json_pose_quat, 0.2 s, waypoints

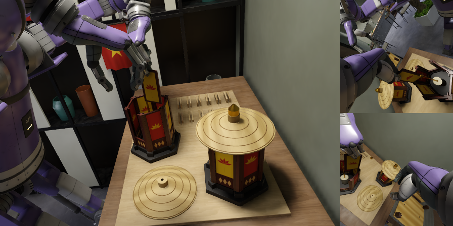R 388 -139 375, 0 0 -100, 98 18 0, 34, tips 15 22 124, 21 72 125, 4 71 125, -12 72 122. L 414 55 312, 28 -15 -95, 39 92 -4, 0, tips 15 -36 125, 17 -51 125, 7 -45 63, -10 -43 56. Base. Camera 513 -567 564, -8 84 -54, 99 0 -15
{"right": {"position": [0.388, -0.139, 0.375], "rotation": [0.000, -0.642, -0.767, 0.001], "gripper": 0.034, "thumb": [0.015, 0.022, 0.124], "index": [0.021, 0.072, 0.125], "middle": [0.004, 0.071, 0.125], "ring": [-0.012, 0.072, 0.122]}, "left": {"position": [0.414, 0.055, 0.312], "rotation": [0.152, 0.191, 0.968, -0.050], "gripper": 0.000, "thumb": [0.015, -0.036, 0.125], "index": [0.017, -0.051, 0.125], "middle": [0.007, -0.045, 0.063], "ring": [-0.010, -0.043, 0.056]}, "base": [0.000, 0.000, 0.000]}

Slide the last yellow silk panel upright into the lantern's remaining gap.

{"right": {"position": [0.388, -0.139, 0.374], "rotation": [-0.001, -0.637, -0.771, 0.000], "middle": [0.004, 0.072, 0.125]}, "left": {"position": [0.376, 0.045, 0.315], "rotation": [0.143, 0.267, 0.951, -0.061], "thumb": [0.018, -0.047, 0.121], "index": [0.017, -0.045, 0.123]}}
